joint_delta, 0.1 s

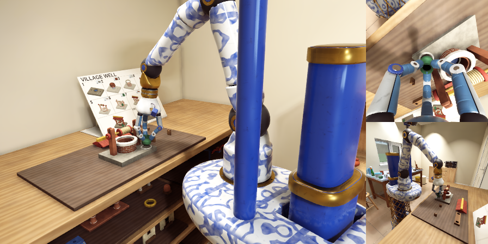R joints -7 13 8 120 6 42 -31, 437 117 936, 6 12 -99, 74 66 12, 18, tips 0 -17 146, 15 9 146, -15 9 147. Torso joints 499. Base. Camera -414 589 1287, 76 -58 -30, -61 -79 -3

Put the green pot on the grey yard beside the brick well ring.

R500504500500500496500486t500506497i493496497m509494495 B500500500
